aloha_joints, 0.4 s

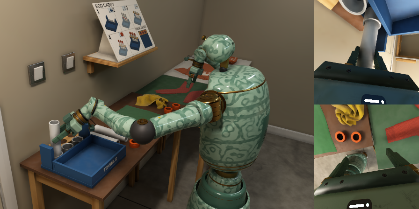R joints 41 72 -2 141 -150 151 172, 357 -339 175, 20 1 -98, 1 -100 -1, 110. L joints 89 63 -79 86 58 -85 -79, 653 539 137, 57 56 -60, -70 71 0, 41. Torso joints 244. Base. Camera -149 1322 805, 37 -83 -42, -90 -43 7
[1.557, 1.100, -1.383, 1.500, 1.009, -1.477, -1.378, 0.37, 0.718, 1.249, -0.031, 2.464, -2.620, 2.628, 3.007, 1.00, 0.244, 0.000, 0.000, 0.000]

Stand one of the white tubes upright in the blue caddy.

[1.535, 1.089, -1.393, 1.473, 0.997, -1.441, -1.383, 0.00, 0.756, 1.247, -0.068, 2.459, -2.624, 2.634, 3.009, 1.00, 0.243, 0.000, 0.000, 0.000]
